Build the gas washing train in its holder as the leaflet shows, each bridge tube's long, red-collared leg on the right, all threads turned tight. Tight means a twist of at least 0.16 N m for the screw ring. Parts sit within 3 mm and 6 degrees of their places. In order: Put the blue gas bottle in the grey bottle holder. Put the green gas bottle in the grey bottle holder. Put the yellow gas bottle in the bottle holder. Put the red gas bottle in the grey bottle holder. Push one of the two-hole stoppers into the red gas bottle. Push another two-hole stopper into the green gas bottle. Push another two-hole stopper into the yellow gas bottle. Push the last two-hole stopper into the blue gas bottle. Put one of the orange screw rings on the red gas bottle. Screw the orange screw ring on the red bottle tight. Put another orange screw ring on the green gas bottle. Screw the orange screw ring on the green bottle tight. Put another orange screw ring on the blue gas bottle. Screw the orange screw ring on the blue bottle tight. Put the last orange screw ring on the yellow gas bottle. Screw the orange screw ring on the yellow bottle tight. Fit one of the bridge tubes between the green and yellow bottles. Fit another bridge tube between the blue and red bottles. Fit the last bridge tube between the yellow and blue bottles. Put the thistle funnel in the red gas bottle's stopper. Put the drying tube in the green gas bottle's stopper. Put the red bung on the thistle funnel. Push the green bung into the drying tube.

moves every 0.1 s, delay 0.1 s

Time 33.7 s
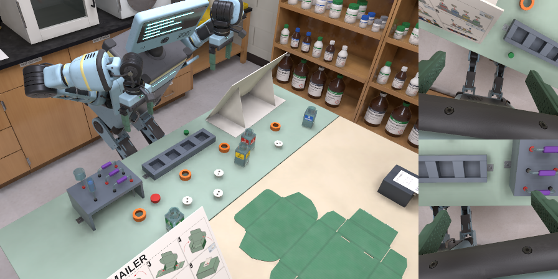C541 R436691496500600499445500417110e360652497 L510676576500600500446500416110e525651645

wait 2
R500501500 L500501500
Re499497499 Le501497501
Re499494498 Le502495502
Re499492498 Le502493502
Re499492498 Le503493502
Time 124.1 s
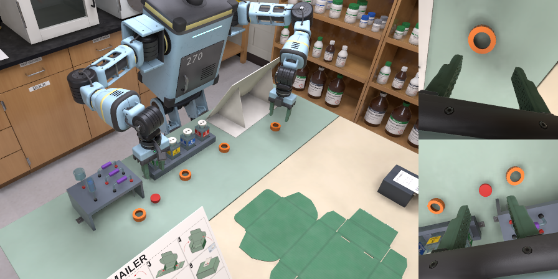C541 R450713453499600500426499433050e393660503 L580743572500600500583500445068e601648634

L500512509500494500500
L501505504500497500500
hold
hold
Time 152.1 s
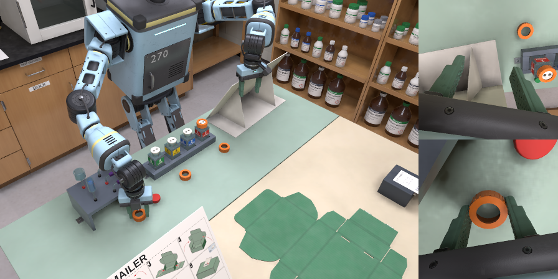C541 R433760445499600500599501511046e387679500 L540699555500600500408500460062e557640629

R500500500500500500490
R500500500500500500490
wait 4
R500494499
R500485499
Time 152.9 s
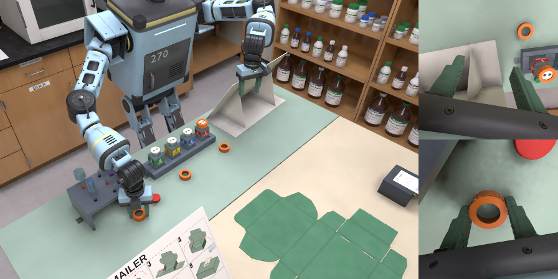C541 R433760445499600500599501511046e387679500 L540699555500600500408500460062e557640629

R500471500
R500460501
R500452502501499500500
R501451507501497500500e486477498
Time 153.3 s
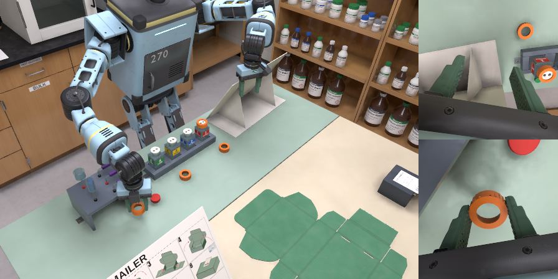C541 R433749445499600499599501511046e383674499 L540699555500600500408500460062e557640629

R503451518500491500500
R506454530500485500500
R509462543500478500500
R511476554501472501500
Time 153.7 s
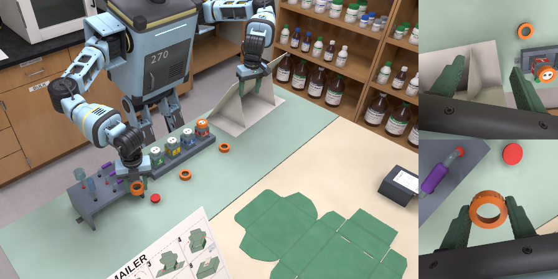C541 R435728452500600499597500523046e375666499 L540699555500600500408500460062e557640629

R513489561501468501500
R513497563501468500500
R513501563501468500500e493498503
R513501561501469500500
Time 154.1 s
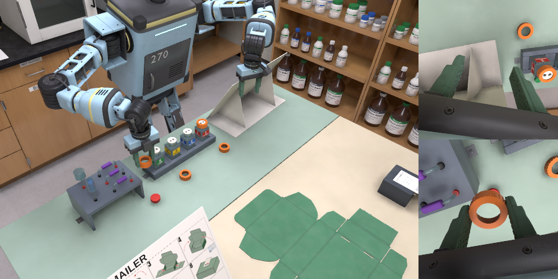C541 R440721477499600499578501563046e368664501 L540699555500600500408500460062e557640629

R512501552502473500500
R509503542502479500500
R506501528501486500500
R503500517500491500500
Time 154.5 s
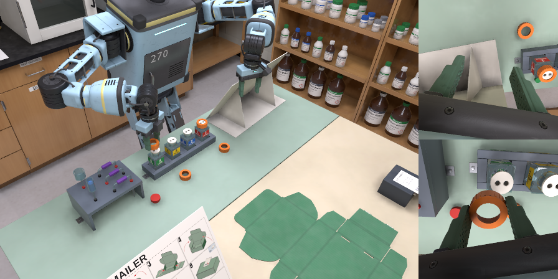C541 R444722499499600500548501588046e368664501 L540699555500600500408500460062e557640629

R502500509
R501501503501499500500
hold
hold
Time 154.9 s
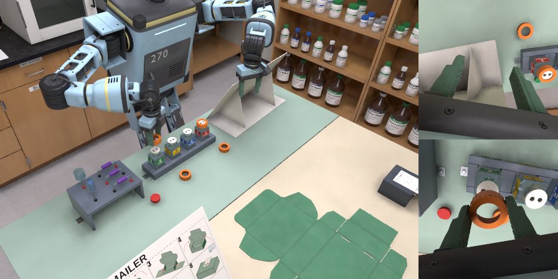C541 R445722504499600500541500591046e369664501 L540699555500600500408500460062e557639629

R500506500
R499513501
R498521501
R497525501
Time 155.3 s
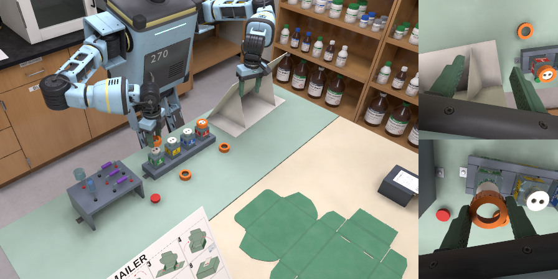C541 R445724504499600501541500591046e369665501 L540699555500600500408500460062e557639629

R498520501
R499514500
R500510500
R500508500
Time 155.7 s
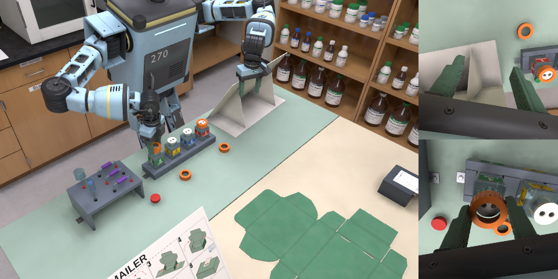C541 R444733504499600500541500591046e369668501 L540699555500600500408500460062e557639629

R501504500
hold
hold
R500502500500517499500e500499500
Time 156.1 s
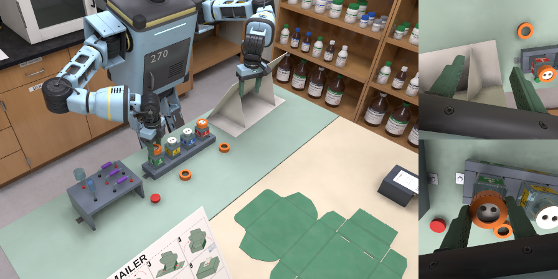C541 R444735504499600500541501591046e369669501 L540699555500600500408500460062e557639629

R500502500500535500500
R501502500500547500500
R501502500500554500500
R501502499500556500500e500500500
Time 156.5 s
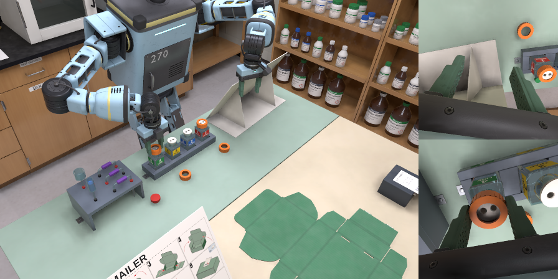C541 R444735504499600500581501558046e369669501 L540699555500600500408500460062e557640629

R501502499500556500500
R501502499500557500500
R500502499500557500500
R500502499500557500500
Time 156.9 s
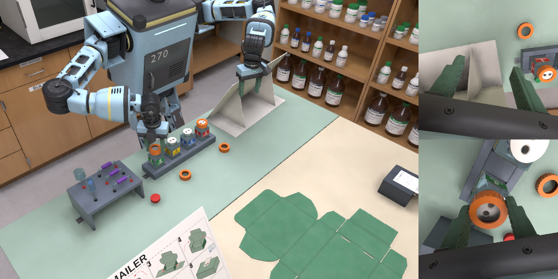C541 R444735504499600500598501480046e369669502 L540699555500600500408500460062e557640629

R500502499500557500500e500501500
R500502499500557500500
R500502499500556500500
R500502499500557500500
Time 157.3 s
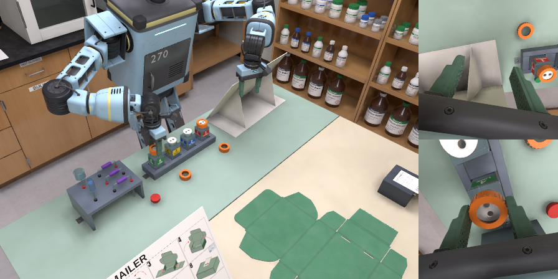C541 R445735504499600500551500414046e369670502 L540699555500600500408500460062e557640629

R500502499500557500500
R500502499500557500500e500500500
R500502499500557501500
R499502499501557500500
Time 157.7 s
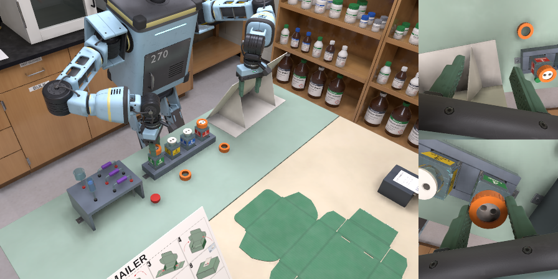C541 R445735504499600500471500404046e369671502 L540699555500600500408500460062e557640629

R499502499500557500500
R499502499500556500500
R500502500500557501500e500501500
R500502500500557501500
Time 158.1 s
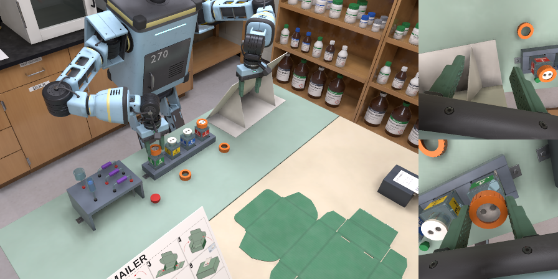C541 R444735504499600500410499457046e369672502 L540699555500600500408500460062e557640629

R499502500501557500500
R499502500501556500500
R500502500500556500500e500501500
R500502500500557501500
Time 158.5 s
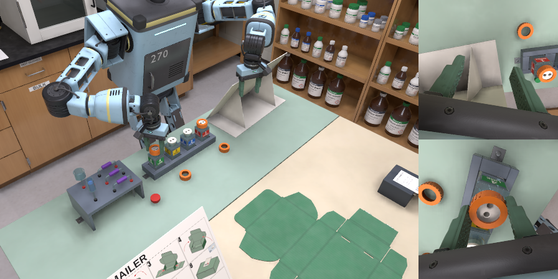C541 R444735504499600500407499537046e368673503 L540699555500600500408500460062e557640629

R500502500500555500500
R500502500500545500500
R500502500500533500500
R500502500500519500500
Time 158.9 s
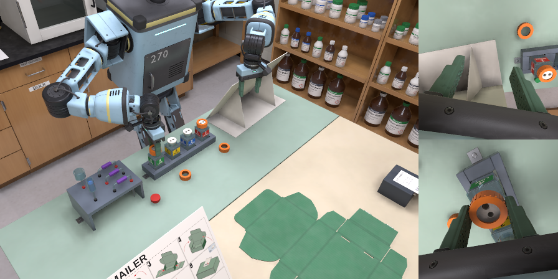C541 R444735504499600500454500589046e368674503 L540699555500600500408500460062e557640629

hold
hold
R500502500501500500512
hold
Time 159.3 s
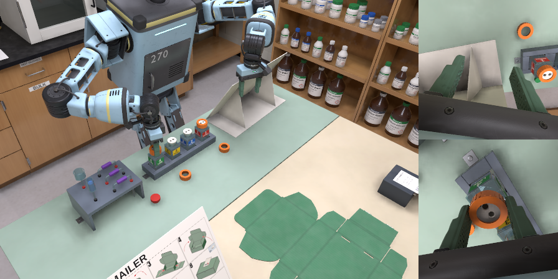C541 R444736504500600500464500593046e368674503 L540699555500600500408500460062e557640629

hold
hold
R501500500499498500500
R501500500499483500500
R500500500500466500500e501496499
